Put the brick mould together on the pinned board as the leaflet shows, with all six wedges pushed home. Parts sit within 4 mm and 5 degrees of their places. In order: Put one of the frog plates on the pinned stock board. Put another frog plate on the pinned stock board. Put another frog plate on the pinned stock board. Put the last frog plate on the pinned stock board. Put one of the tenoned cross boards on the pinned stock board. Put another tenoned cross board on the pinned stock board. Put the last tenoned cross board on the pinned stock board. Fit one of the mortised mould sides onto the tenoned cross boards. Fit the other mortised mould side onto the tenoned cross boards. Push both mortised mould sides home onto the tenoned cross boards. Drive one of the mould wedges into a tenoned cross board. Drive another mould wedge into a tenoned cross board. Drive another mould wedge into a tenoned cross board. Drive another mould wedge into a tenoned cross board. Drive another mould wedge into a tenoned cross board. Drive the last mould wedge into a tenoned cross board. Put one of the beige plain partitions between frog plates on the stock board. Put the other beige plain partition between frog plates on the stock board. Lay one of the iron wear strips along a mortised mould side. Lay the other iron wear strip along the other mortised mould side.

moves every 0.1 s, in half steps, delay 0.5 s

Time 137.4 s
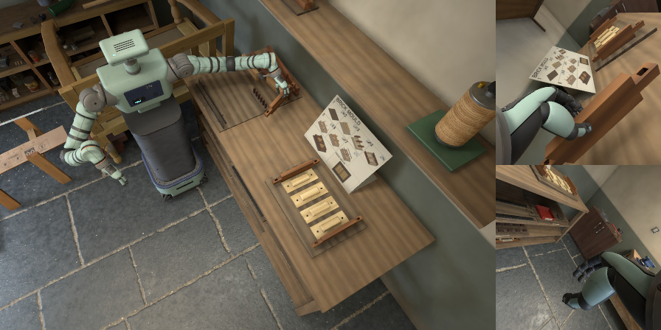C560 R352812408500600499575500434032t513517604i518562605m503562605e280813443 L549805531506600493429509569015t514475604i518447605m504447605e479798589

L498494475497510499500
L497494492
hold
hold
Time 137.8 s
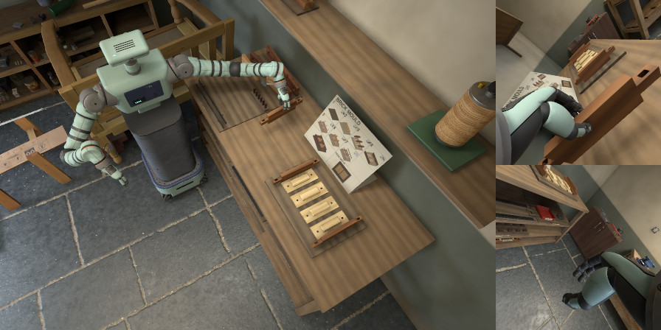C560 R352812408500600499576500434032t513517604i518562605m503562605e279813443 L549806512502600491450508586015t513475605i518447606m504447605e485795576

hold
L496494501 B502500500
B507499500
B515497500
B524495499
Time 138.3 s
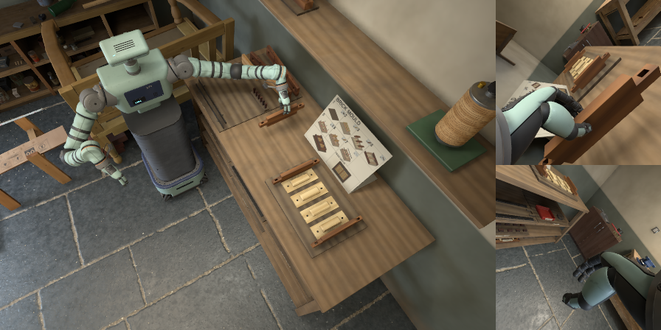C560 R352812408500600499575500434032t513517604i518562605m503562605e279813443 L549806509502600490454509588015t513475605i518447606m504447605e486795573

B532494499
B539493499
B545492499
B551491499
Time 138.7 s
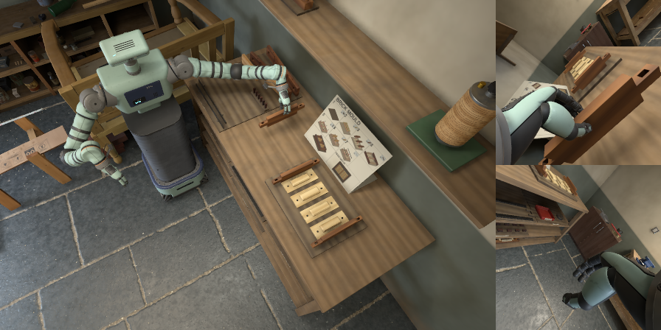C560 R353811406500600499575499434032t513517604i518562605m503562605e281813440 L550805507502599490453510588015t513475605i518447606m504447605e487795569

B555490499
B559490499
B563489498
B565488498
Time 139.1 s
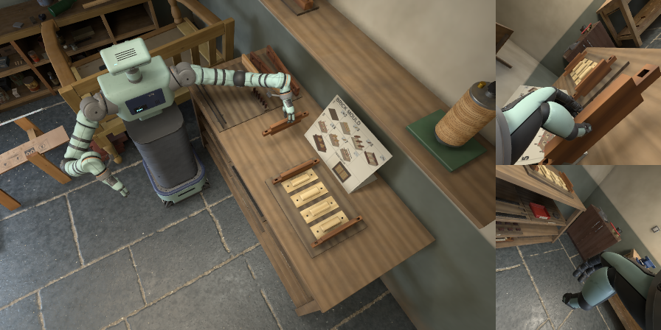C560 R358812389500600500575500434032t513517604i518562605m503562605e286813424 L556806489502600490454510588015t513475605i518447606m504447605e492795553

B566488499
B566488499
B566488498
L497494503 B564489498
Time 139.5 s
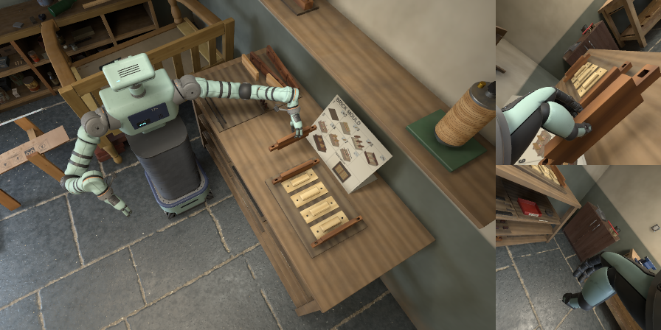C560 R366812364500600499575500434032t513517604i518562605m503562605e294813399 L564805464502599490454510588015t513475605i518447606m504447605e501795527

B560489499
B556490499
B552491499
B546492499
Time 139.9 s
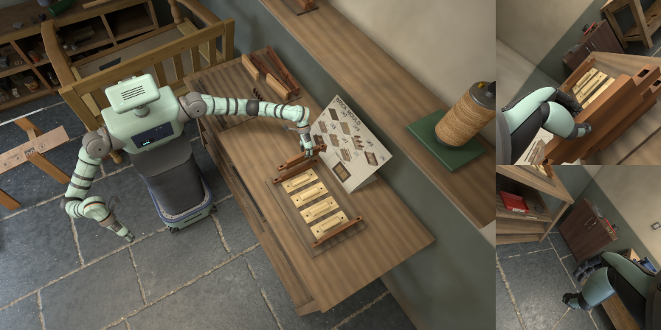C560 R375812336500600500575500434032t513517604i518562605m503562605e303813371 L573806434502600490455509589015t513475605i518447606m504447605e510795499

B539493499
B532494499
B525495499
B517497500
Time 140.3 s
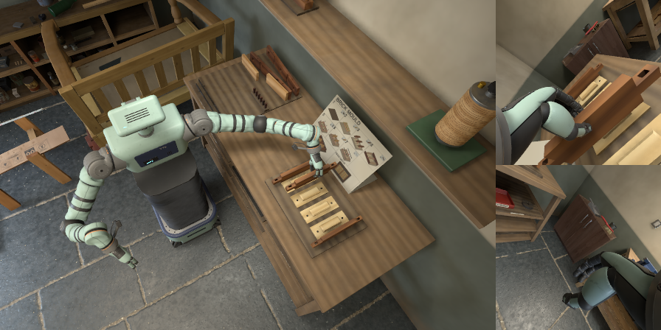C560 R383812311500600500574500433032t513517604i518562605m503562605e310813347 L581806409502600490455509589015t513475605i518447606m504447605e519795474

B509499500
hold
hold
hold
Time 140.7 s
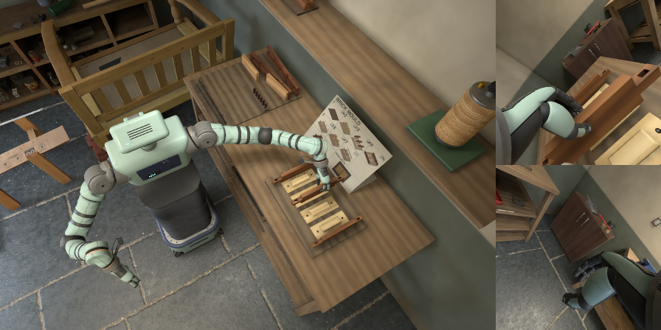C560 R387812297500600500574500433032t513517604i518562605m503562605e314813333 L586806394502600490455509589015t513475605i518447606m504447605e523795460

hold
Lt501484495i499512495m500504499
hold
hold
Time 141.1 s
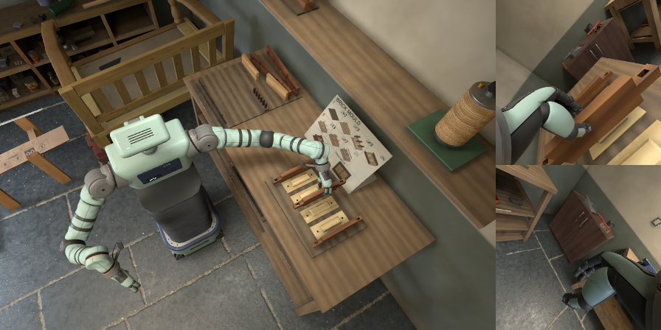C560 R387812295500600499574500433032t513517604i518562605m503562605e315813331 L587805392502599490455510589015t513475605i518447606m504447605e524795457

hold
hold
hold
L497520503
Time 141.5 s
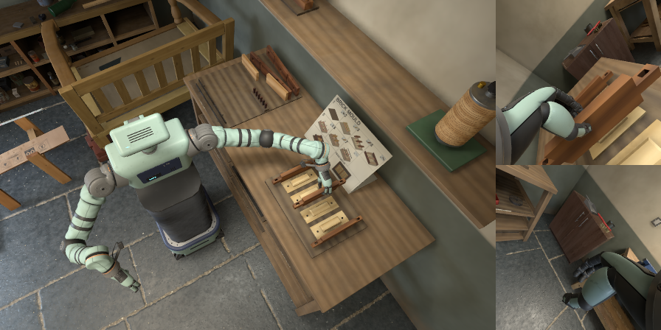C560 R388812295500600500574500433032t513517604i518562605m503562605e316813331 L587806392502600490455509589015t513475605i517447605m503446605e524795457

L498546505501498502500
L498556507
L499556509501498502500
L498546507
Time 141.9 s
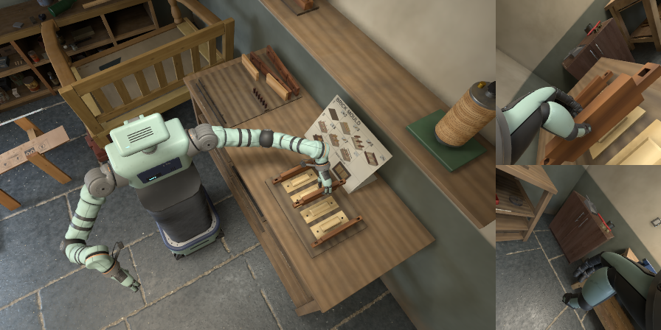C560 R388812295500600499574500433032t513517604i518562605m503562605e315813331 L587806392502599490455510589015t512475605i517447605m503446605e524795457

L496534506
L497514503
L496500501500500500500
hold
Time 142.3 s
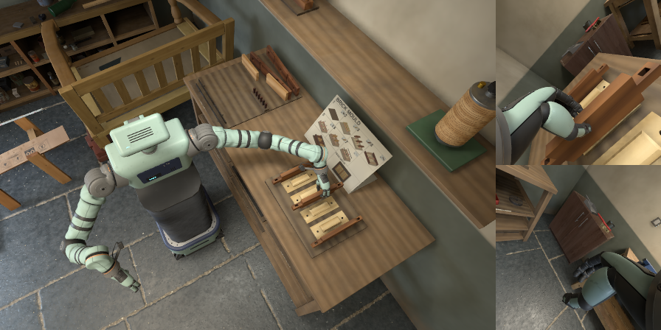C560 R388812295500600500574500433032t513517604i518562605m503562605e315813331 L587818393500600491454509588015t512475605i517448605m503446605e522801458

hold
hold
L498498501
L497504499500498500500
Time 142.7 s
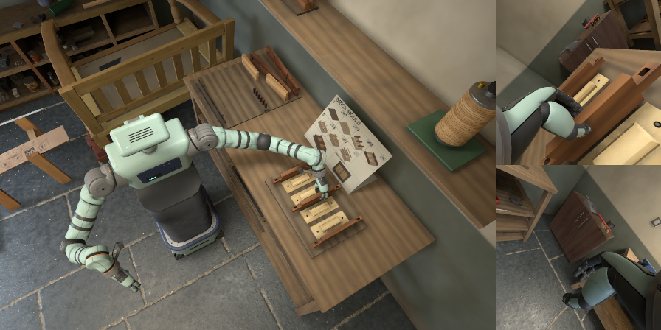C560 R388812295500600499574500433032t513517604i518562605m503562605e315813331 L587823394500600491454508588015t512475605i517448605m503446605e520804458

L496506499
L496508499
L496510501
L498508501i500511497
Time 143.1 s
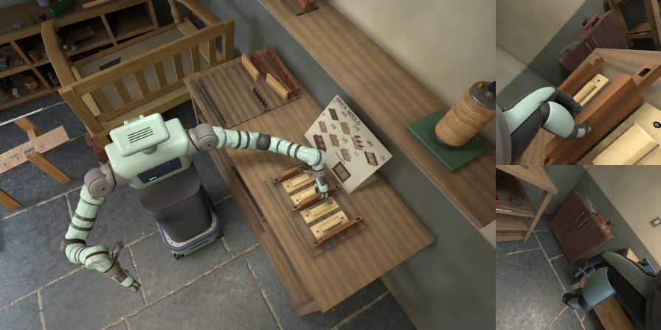C560 R388812295500600500574500433032t513517604i518562605m503562605e316813331 L587824394500600491454508588015t512475605i517448605m503446605e520804458

L498502501
hold
hold
hold
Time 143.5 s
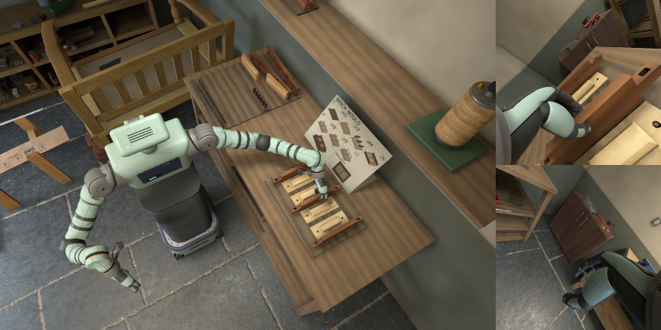C560 R388812295500600500574500433032t513517604i518562605m503562605e316813331 L586827394500600491453508588015t512475605i517448605m503446605e520805458

hold
L499494503498500501500
L499494503496498501500
hold
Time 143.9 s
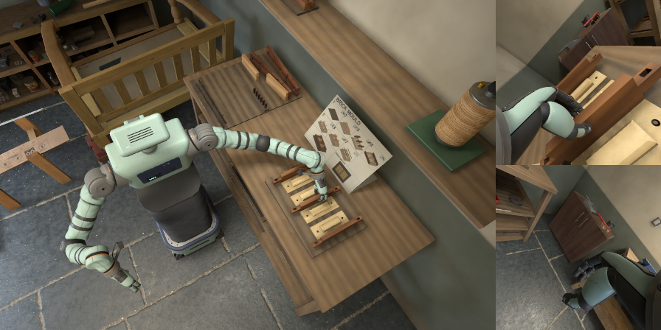C560 R388812295500600500574500433032t513517604i518562605m503562605e316813331 L587828394500600491453508588015t512475605i518447606m503446605e520806458

hold
hold
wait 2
Lt501492498i499506498m500502499
Lt499500500i500501500m500501500
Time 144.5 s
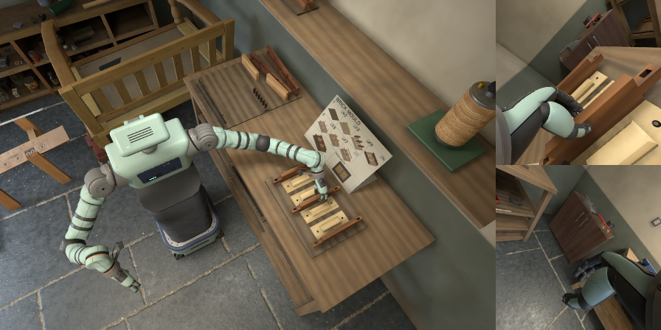C560 R388812295500600500574500433032t513517604i518562605m503562605e316813331 L587828394499599489452509587015t512475605i518447606m503446605e519806458

Lt500501500i500499500m500499500
Lt500501500i500498500m500498500
Lt500501500i500497500m500497500
Lt500502500i500497500m500497500
Lt500508500i500491500m500492500
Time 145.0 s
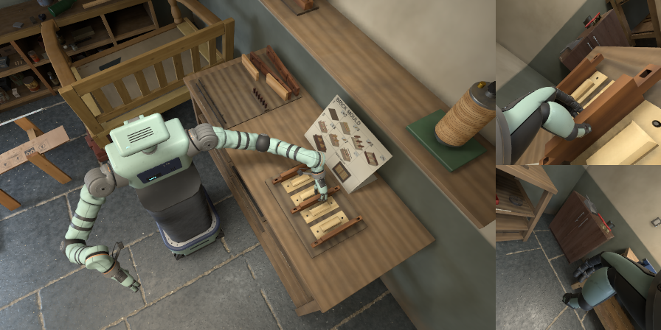C560 R388812295500600500574500433032t513517604i518562605m503562605e316813331 L587828394499599489452509587016t512476605i518447606m503446605e519806458

hold
Lt501506500
hold
hold
hold
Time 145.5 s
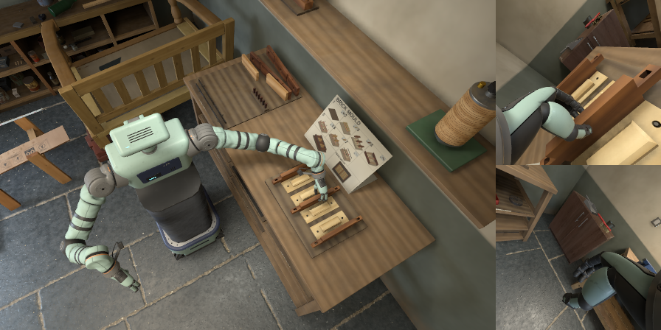C560 R387812295500600500574500433032t513517604i518562605m503562605e316813331 L587827394499599489452509587022t512478605i518444606m503443606e519806458

hold
hold
hold
hold
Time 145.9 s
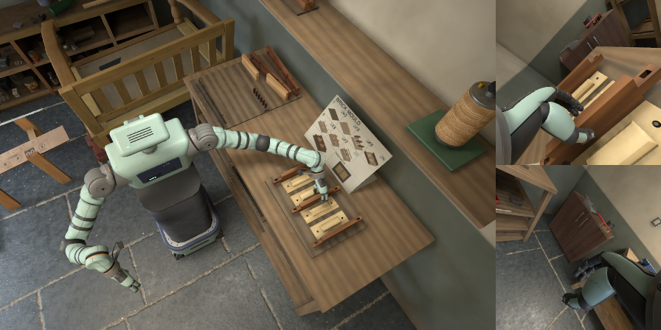C560 R387812295500600500574500433032t513517604i518562605m503562605e316813331 L587827394499599489452509587036t513485605i518436606m503436605e519806458

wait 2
L498480501
L498452501
L497442522500492500500
L496454561501480502500e494488542
L495474589501472502500
L497488599503468501500
L496496603503466503500
L496498603503464503500
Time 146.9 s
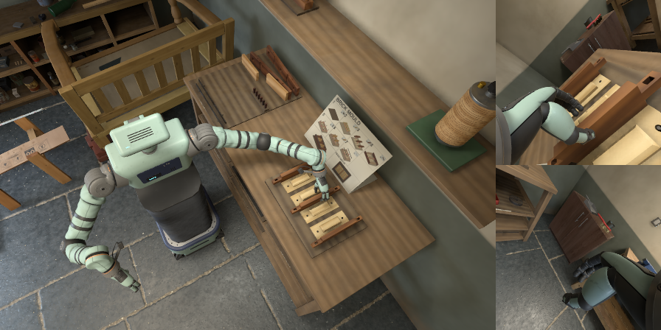C560 R388812295500600500574500433032t513517604i518562605m503562605e316813331 L587820396500599489450509586036t513485605i518436606m503436605e521802460

L498498603503464501500e466508554
L496498603503466501500e466510548
L496498603503466503500e467506544
L497498605503464503500
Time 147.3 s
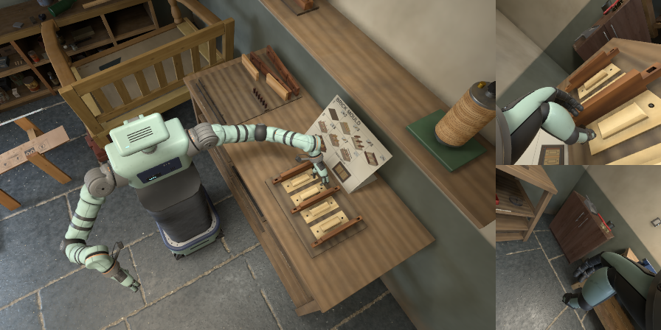C560 R387812295500600500574500433032t513517604i518562605m503562605e316813331 L586817416500600490431507572036t513485605i518436606m503436605e515802475

L497498605503464503500
L497500605503464501500
L496498603503464501500
L497498605503464503500
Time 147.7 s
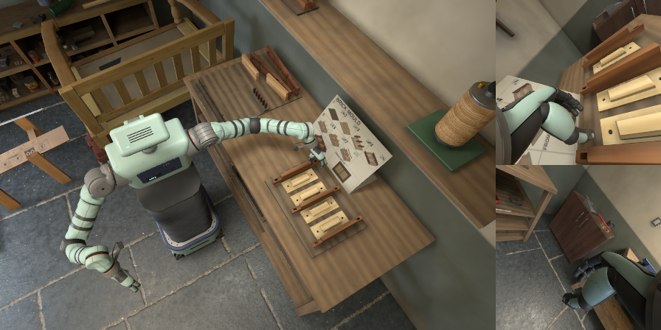C560 R387812295500600500574500433032t513517604i518562605m503562605e316813331 L586817438501600492415505552036t513485605i518436606m503436605e507804487

L497498605505466502500e478498523
L496500603504466501500
L496500603503464501500
L497498605503464503500
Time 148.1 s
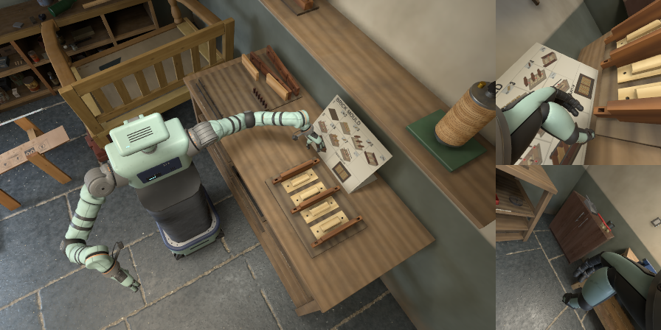C560 R387812295500600500574500433032t513517604i518562605m503562605e316813331 L586817461502600494404504527036t513485605i518436606m503436605e500803495

L497498605503464503500
L496498603503464501500
L497500599503466501500
L496500591504470501500
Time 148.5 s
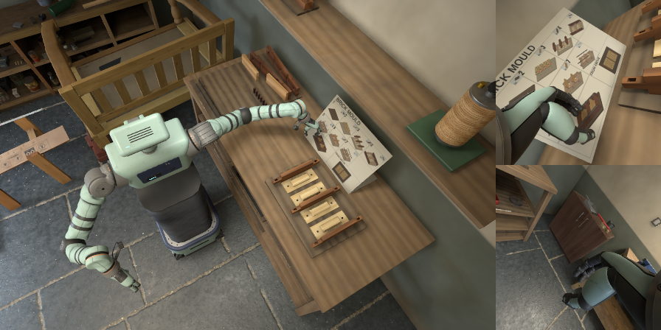C560 R388812295500600500574500433032t513517604i518562605m503562605e316813331 L585817484502600496400502501036t513485605i518436606m503436605e495803500

L497498575504474501500
L497498558503480501500
L496498537503488501500
L497498516
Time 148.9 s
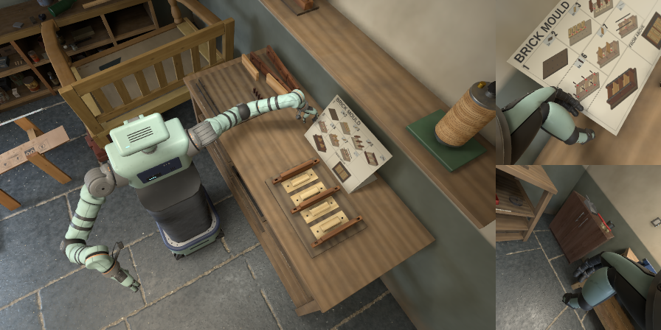C560 R387812295500600500574500433032t513517604i518562605m503562605e316813331 L585817506501600498403500475036t513485605i518436606m503436605e493799504

L498498505500498500500
hold
hold
hold
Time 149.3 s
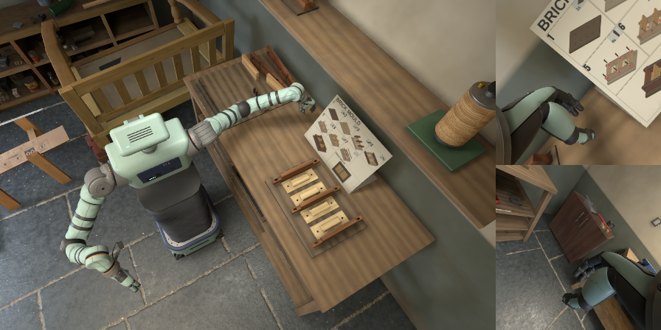C560 R388812295500600500574500433032t513517604i518562605m503562605e316813331 L585817519500600499408500461036t513485605i518436606m503436605e493796505

B498501500
B492502500
B483504500
B473506500
B464509500
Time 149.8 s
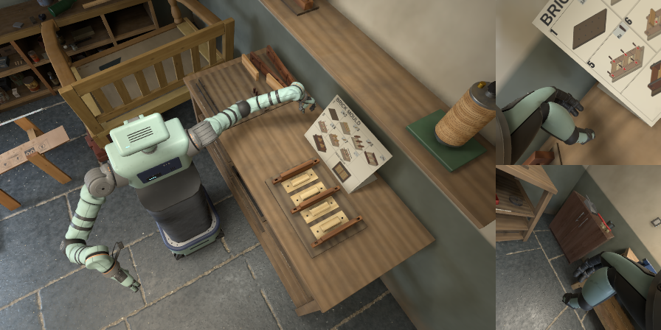C560 R388812295500600500574500433032t513517604i518562605m503562605e316813331 L585817520500600499408500460036t513485605i518436606m503436605e494796505

B457511500
B451512500
B445513501
B440514501
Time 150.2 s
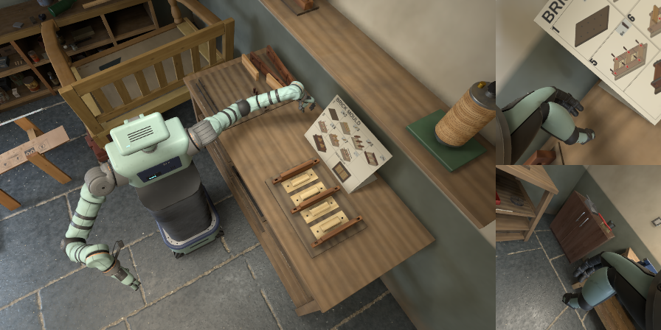C560 R386812299500600500574500433032t513517604i518562605m503562605e314813338 L584817524500600500408500460036t513485605i518436606m503436605e492796512

B437515500
B435516500
B434516501
B434516501
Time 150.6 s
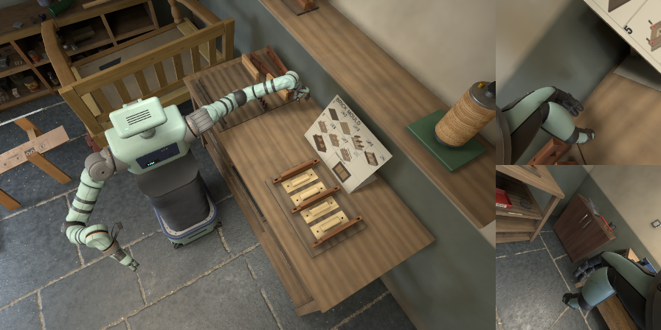C560 R381812320500600500574500433032t513517604i518562605m503562605e308813359 L578817545500600500408500460036t513485605i518436606m503436605e486796533

B436516500
B440515500
B444513500
B449512500
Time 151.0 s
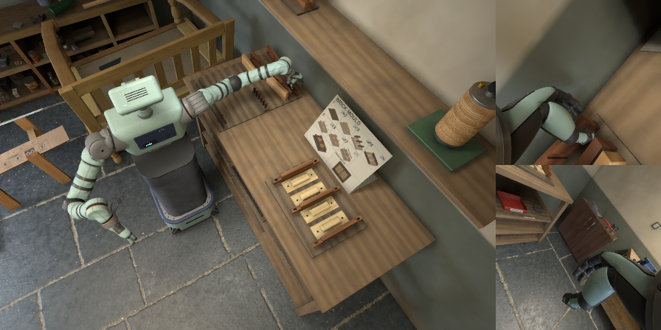C560 R374812348500600499574500433032t513517604i518562605m503562605e301813387 L571817573500600499408500460036t513485605i518436606m503436605e479796562

B456511500
B464509501
B472506501
B481504500
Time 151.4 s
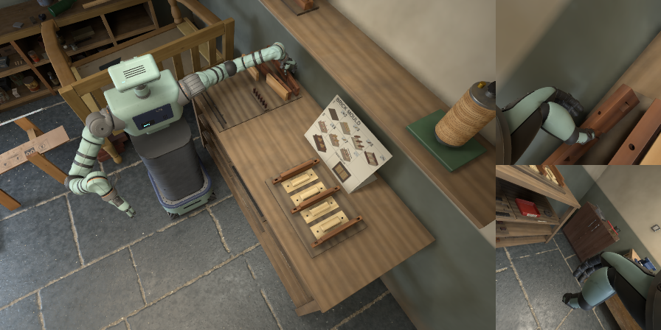C560 R367812376500600499574500433032t513517604i518562605m503562605e294813414 L564817601500600499408500460036t513485605i518436606m503436605e472796588

B490503500
hold
hold
hold
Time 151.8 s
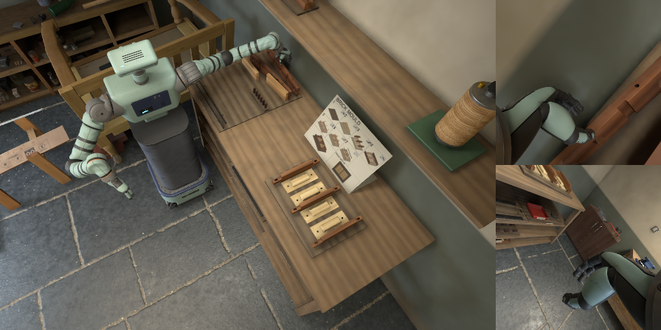C560 R362811395500600499575499433032t513517604i518562605m503562605e290813431 L558817620500600499408500460036t513485605i518436606m503436605e467796605

hold
hold
L496508501
L497520497
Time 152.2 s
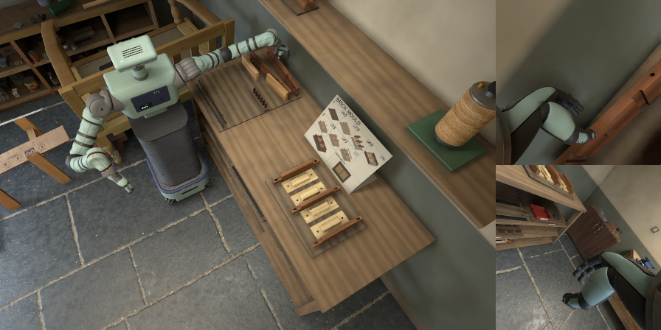C560 R361812398500600499575500433032t513517604i518562605m503562605e290813433 L558817623500600499408500460036t513485605i518436606m503436605e467796608

L496520495502502499500
L497516497
L497508499
hold
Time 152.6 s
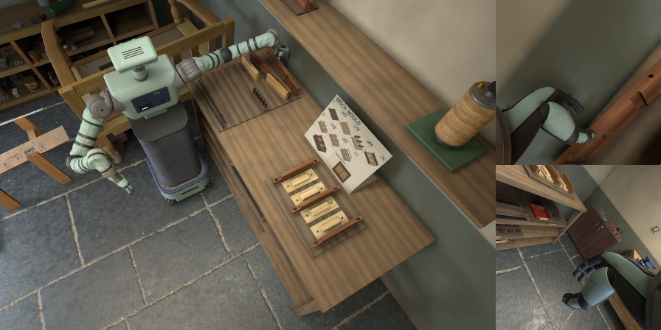C560 R362812398500600499575500433032t513517604i518562605m503562605e290813433 L558817623500600499408500460036t513485605i518436606m503436605e466797608

hold
hold
hold
L497514503
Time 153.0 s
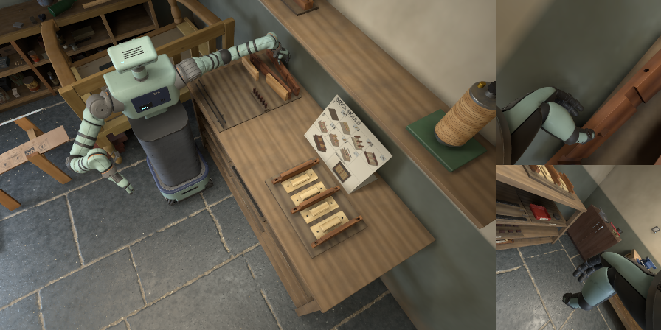C560 R362812397500600500575500433032t513517604i518562605m503562605e290813433 L558822622500600500408500461036t513485605i518436606m503436605e465799607

L497532503
L497534503
L498526501
L498514501
hold
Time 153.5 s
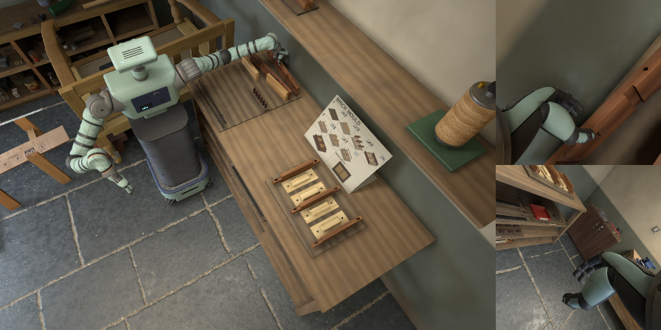C560 R362812398500600500575500433032t513517604i518562605m503562605e290813433 L557824622500600500408500461036t513485605i518436606m503436605e465800607

hold
hold
Lt500493500i500507500m500505500
hold
